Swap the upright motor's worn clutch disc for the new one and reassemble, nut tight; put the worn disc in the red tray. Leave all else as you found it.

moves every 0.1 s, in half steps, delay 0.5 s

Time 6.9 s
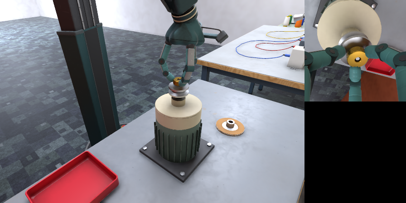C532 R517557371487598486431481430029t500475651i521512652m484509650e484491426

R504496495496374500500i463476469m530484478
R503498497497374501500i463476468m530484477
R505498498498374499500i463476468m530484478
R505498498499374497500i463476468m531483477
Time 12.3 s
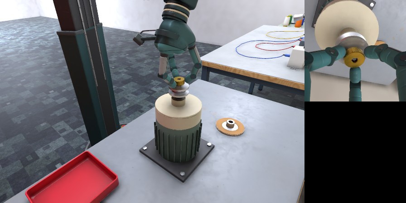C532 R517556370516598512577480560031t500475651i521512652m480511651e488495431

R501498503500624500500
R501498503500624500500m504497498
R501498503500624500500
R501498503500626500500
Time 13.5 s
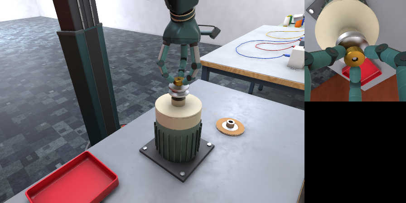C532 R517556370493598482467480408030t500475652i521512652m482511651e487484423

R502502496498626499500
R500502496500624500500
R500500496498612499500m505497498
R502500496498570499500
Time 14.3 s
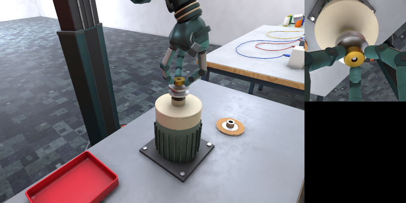C532 R517556370483598511417480552030t500475651i521512652m482511651e483499432

R499500497502496501500t500505502i494497501m497502502
R499500497502494501500t500509502i493496501
R500502500502484501500t500501499i496498498m504498499
R500502504502446501500t500503496i492496494m511493495
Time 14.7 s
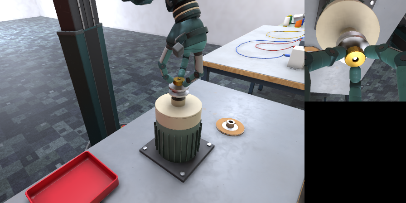C532 R517556370488598514437481576030t500476651i521512652m482511651e483500434

R500502506500404500500t500504495i489494492m515491493
R500500504500380500500t500506496m512493494
R501498503500374500500t500508496i489494494m512493494
R499498502500374500500t500508497
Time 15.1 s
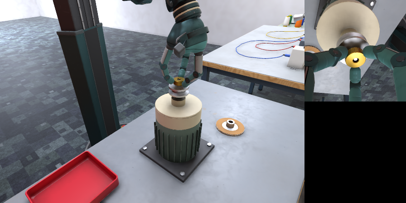C532 R517556369487598514435481573029t500479654i519511654m478512652e483500433

R498498504500374500500t500507497
R498498504500376500500
R497498501502376501500
R497498501502374501500m512493494
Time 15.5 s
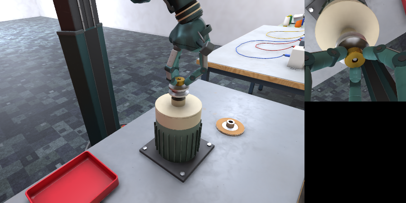C532 R517557370480598503403480516027t500478651i518511651m482511651e483498431

R497498501501376498500
R496496500501376498500
R496496500500374500500
R498498499499374502500
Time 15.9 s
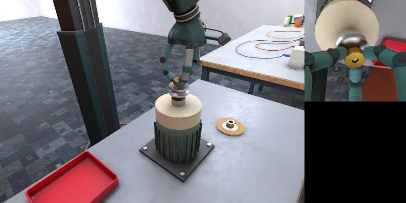C532 R517557370485598487427480435026t500478651i518511651m482511651e484491426

R498498499500376500500
R498498499500376500500
R499498497500374500500
R499498497499374502500
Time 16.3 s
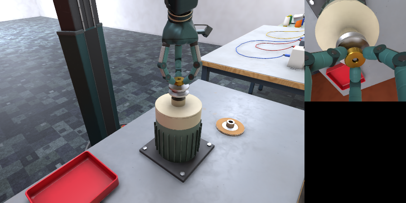C532 R517556370501598481505481402026t500478651i519511651m482510651e488482422

R499498497499374502500
R499498497500376500500
R501498498500376500500
R501498498500374500500i489493495m512492494
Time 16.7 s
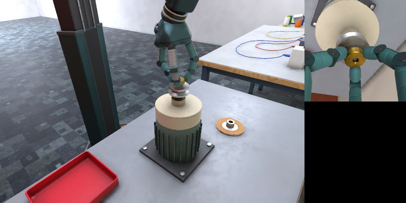C532 R517556370516598489579480442026t500478651i519511651m482510651e491480422

R501498498500374500500i489493495m512492494
R501498498500374500500i489493495m512492494
R503498499498376499500i489492495m512492494
R502498501498376499500t500506498i489492494m512492494
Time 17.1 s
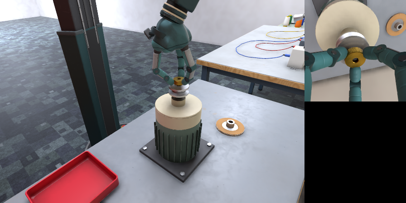C532 R517556370519598503597481515026t500478651i519511651m482510651e490489427

R502498501500384500500i489492494m512492494
R501498498500424500500i489492494m512492494
Ri489492494
Ri489492494m512492493
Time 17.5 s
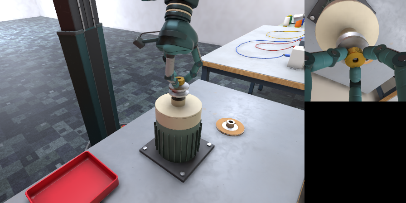C532 R517556370509598518548480585026t500478650i519511651m482510651e487496432

Ri489492494m512492493
Rt500505498i492494496m509494495
Rt500502500i497498499m503498499
R498498499500502500500t500499500i501500500m499500500
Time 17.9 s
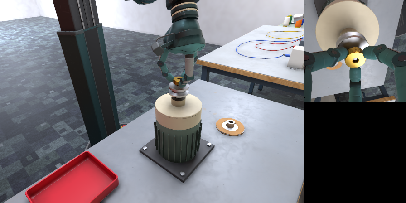C532 R517556370495598519476480595026t500478651i519511652m482510651e485500434

R500498500500504500500t500498500i501501500
R500500500500514500500t500498500i501501500m499501500
R497500501502554501500t500498500
R497500503502598501500t500500499
R497500501500620500500t500501500
R497502501499624502500t500501500
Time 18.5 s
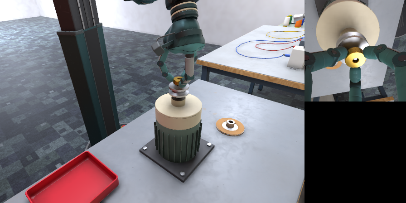C532 R517556370495598518475481595028t500478651i520511652m481511652e484500434

R497500501499624502500t500500501i502501500m499501500
R499500502499624502500
R499500502500626500500
R501500503500626500500t500499500
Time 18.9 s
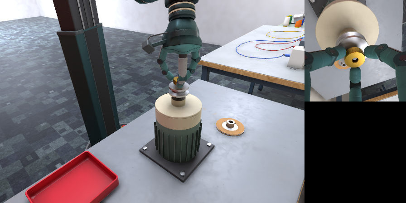C532 R517556370502598520510480597032t500475651i521512652m479512652e485499433

R498498504500624500500
R501498503500624500500t500499500m499501500
R501500503500624500500t500499500i501500500
R501498503500624500500t500498500
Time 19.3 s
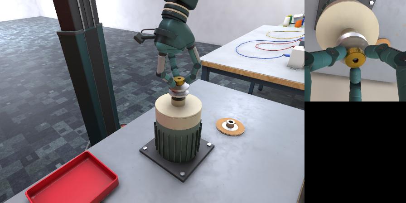C532 R517556370516598511582481553033t500476651i522513652m479512652e489493430

R499498502500624500500
R500500500502626501500t500499500m499501500
R502500501500626500500t500499501m499501501
R502498501500624500500i501500500
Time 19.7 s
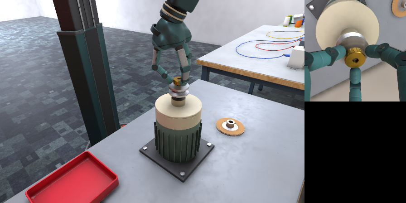C532 R517556370519598494593480469034t500475651i523513652m478513652e491484425

R499502502500624500500
R502500496500626500500
R503502499501626498500
R503500499499624497500
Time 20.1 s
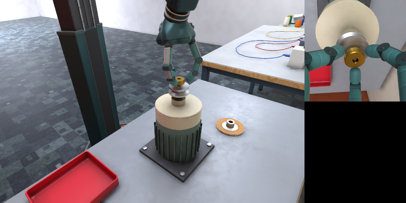C532 R517556370507598482534481408037t500473652i523513652m477513652e490477420

R500500500500624500500
R499500497500626500500
R499500497500624500500
R498500499500624500500
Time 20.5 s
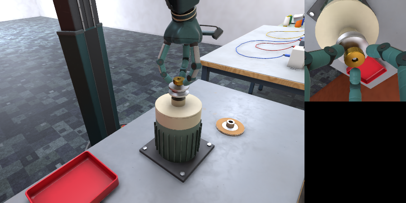C532 R517556370489598483450480416039t500472652i524514652m476514653e486486423

R500500500500624500500
R501500498497616501500
R503500499497574501500
hold
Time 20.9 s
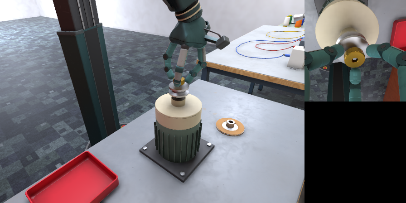C532 R517556370481598498403480487039t500472653i524514652m476514653e483495428

R499500502500504500500
R500500500500500500500
hold
hold
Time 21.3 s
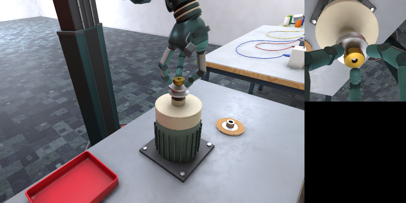C532 R517556369486598513428480566039t500472652i524514652m476514653e483499432

R499498502t500503500i498499500m503498500
R499498502500498500500t500509500i493496500m508495500
R499500502500496500500t500511500i490494500m510494500
R500500500500486500500t500504499i495497499m505497498
R499500502502446501500t500506496i492495495m509495494
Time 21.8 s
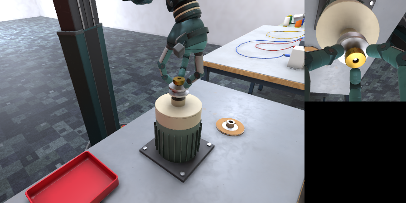C532 R517556369487598515437481575039t500472653i524514652m476514653e483500433

R498502504502402501500t500511494i486492492m515491491
R501500503500380500500t500512494m514492492
R500498504501376498500i488493494
R498498504501374498500
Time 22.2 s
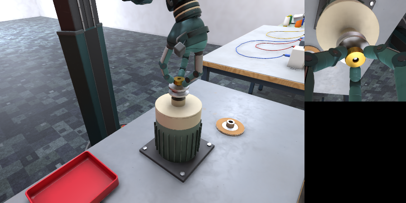C532 R517556370487598514436481574028t500478653i520511653m481511653e483500433

R498498504503374499500
R498498504502376501500
R497498503500376500500
R497498501500376500500
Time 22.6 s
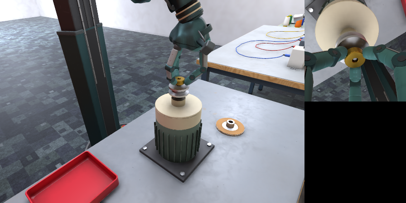C532 R517556370480598503403480516026t500478652i518511652m482511652e483498431

R497498501500374500500
R496498500502376501500
R496498500502376501500
R496498498500376500500i488492494m512492494
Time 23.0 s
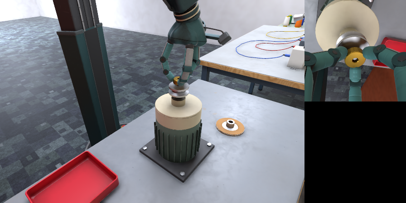C532 R517556370485598487427480435026t500478652i518511652m482511652e484491426

R496498498500374500500
R498498499500374500500
R499498497499374502500
R499498497499376502500i488492494m512491494
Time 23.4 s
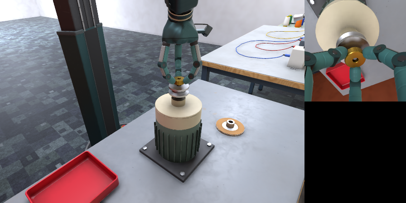C532 R517556370499598481494481402026t500478652i518511652m482510652e488482422

R499498497500376500500i488492494m512491494
R499498497500376500500i488492493m512491494
R501498498498374499500i488492493m512491494
R501498498498374499500i488491493m512491494
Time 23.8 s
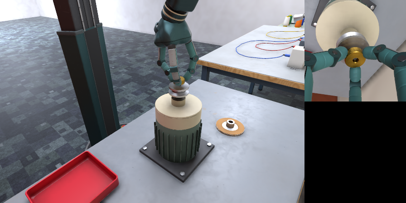C532 R517556370515598488573481434026t500478652i519511652m482511652e491479422

R501498498500374500500i488492494m512491494
R503498499500374500500i488492494m512491494
R503498499500376500500i488492494m512491494
R502498501500376500500i488491493m512491493
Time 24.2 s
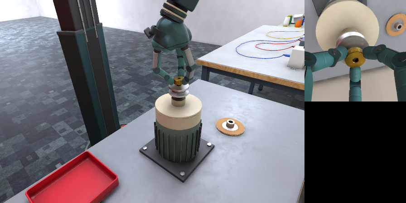C532 R517556370519598504597481515026t500478652i519511652m482511652e490489427

R502498501498384499500i488491493m512491493
R500498500498424499500i488491493m512491493
Ri488491494m512491494
Ri488491494m512491494
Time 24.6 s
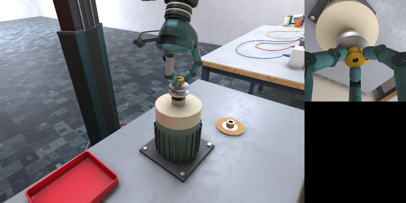C532 R517556370509598517548480585026t500478652i518511652m482511652e487496432

Ri488491494m512490494
Rt500510496i488491493m512490493
Ri488491493m512490493
Rt500505498i494495497m506495497
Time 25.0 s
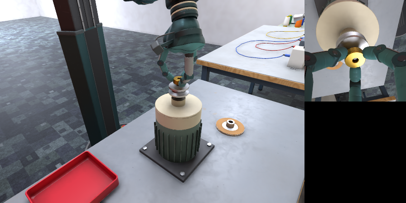C532 R517556370495598518475481595026t500478652i518511651m482511652e484500434

Rt500501500i500500501m501500500
R500498500500502500500t500499500i501501500m499500500
R500500500500506500500t500499500i501501500m499501500
R499500502500532500500t500498499i502501499m499501499
R497500501502576501500t500497500i502501500m498501500
R497500501502610501500i502501500m498501500
R497500501500624500500t500498500
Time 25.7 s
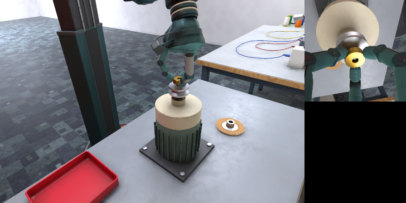C532 R517556370495598518475481595028t500477652i519511652m481511652e484500434

R497502501498626499500t500499500i502501500m498501500
R499500502499626502500
R499500502499624502500t500499500
R499498502500624500500i501501500
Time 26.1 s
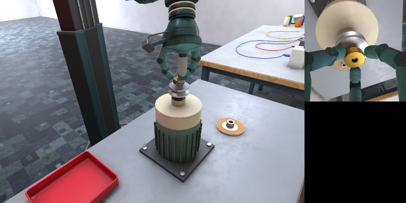C532 R517556370502598520510480598033t500475652i521512652m479512652e485499434

R499500502500624500500
R501498503500624500500m499500500
R501498503500624500500
R501500503500626500500
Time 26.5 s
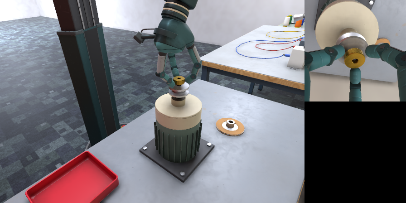C532 R517556370516598511583481553037t500473652i523513652m477513652e488494431

R499500502500626500500
R499498502502626501500
R502498501500624500500
R503498499500624500500
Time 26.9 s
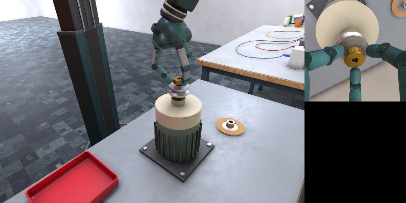C532 R517556370518598494593481469038t500472652i524514652m476514652e491486426

R500502500500626500500
R501500498500624500500
R502500501501624498500
R503500499501624498500
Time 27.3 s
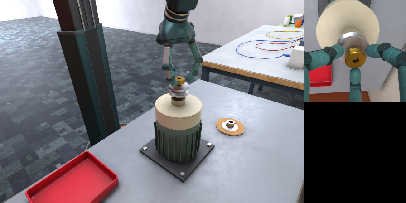C532 R517556370506598482534481408039t500472652i524514652m476514652e490478421

R501500498500624500500
R499500497500626500500
R501500498498626499500
R500500500498624499500
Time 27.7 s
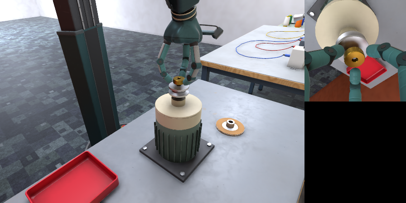C532 R517556370489598484450481416039t500472652i524514652m476514652e486485423

R500500500500624500500
R498502499500624500500
R501500498500598500500
R502500501498550499500
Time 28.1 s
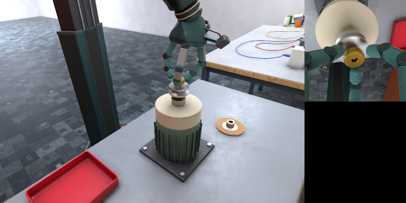C532 R517556370481598498403481487039t500472652i524514652m476514652e483494428

hold
R499502502500502500500
R500500500
hold
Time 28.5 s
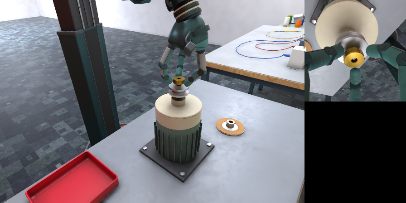C532 R517556370486598513428481566039t500472652i524514652m476514652e483499432

hold
R500500500500498500500t500504500i496498500m505497500
R499500502499496502500t500510500i491495500m509495500
R499500502499494502500t500511500i491495500m510494500
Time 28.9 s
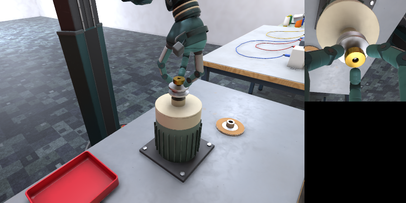C532 R517556370488598514437481575039t500472652i524514652m476514652e483500433

R499500502502486501500t500501500i498499499m503498499
R499500502502448501500t500504497i494496496m507496495
R500502504502404501500t500509495i488493493m513493492
R501500503500380500500t500507496i492495496m509495495
R501498503501376498500t500508496i491495495m509494495
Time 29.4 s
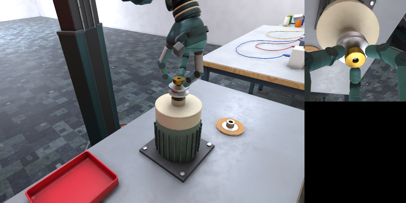C532 R517556370488598514436481575031t500476652i521512652m479512653e483500433

R499498502501374498500t500509496i490494495m511494495
R499498502501374498500t500510496i488493494m512493494
R498498504500376500500
R498498504500376500500i489493494
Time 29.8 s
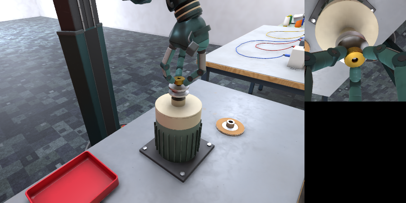C532 R517556370482598509414480547027t500477652i519511652m482511652e483499432

R497498501502374501500i489493494
R497498501502374501500
R497498501500376500500
R497498501500376500500
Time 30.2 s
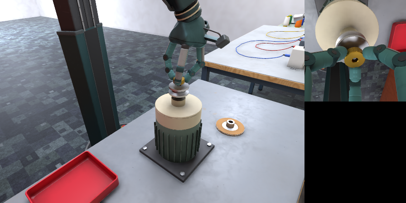C532 R517556370482598492410481462026t500478651i518511651m482510652e483493427

R497498501500376500500
R496498498502374501500
R496498498500374500500
R498498499500374500500i489492495m511492494
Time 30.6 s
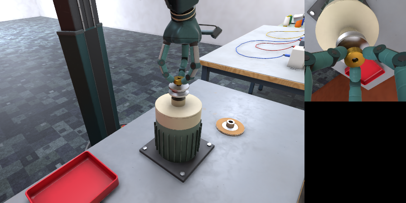C532 R517556370495598482473481406026t500478651i518511651m482510652e487483422

R498498499499376502500i489492495m511492494
R499498497499374502500i489492495m511492494
R499498497500374500500i489492494m511492494
R501498498500374500500i489492494m511492494
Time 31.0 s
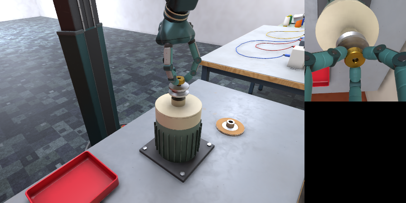C532 R517556370511598485556481419026t500478651i518511651m482510652e491477421

R501498498498376499500i489492494m511492494
R501498498498376499500i489492494m511492494
R501498498500376500500i489492494m511492494
R503498499500374500500i489492494m511492494
